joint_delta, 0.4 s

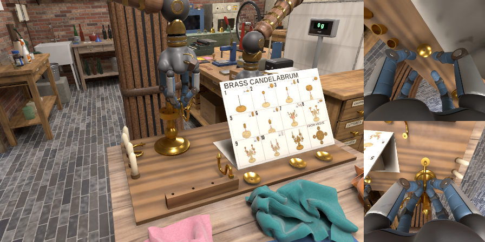R joints 28 86 -110 108 79 -72 -147, 597 -36 233, 1 0 -100, -66 -75 -1, 7, tips 0 -12 177, 13 2 176, 3 15 177, -12 -3 177. L joints 59 85 -132 120 61 -57 -102, 482 303 100, 0 0 -100, 99 13 0, 64, tips 0 41 179, 42 0 179, 0 -42 179, -41 0 179. Torso joints 562. Base. Camera 1278 -249 515, -86 27 -44, 32 95 -4

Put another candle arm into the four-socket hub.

R495509498511511501416493t500508495i491497495m497488493r511503494 L500500500500500500500501t500500500i501500499m500500500r500500500 B500500500
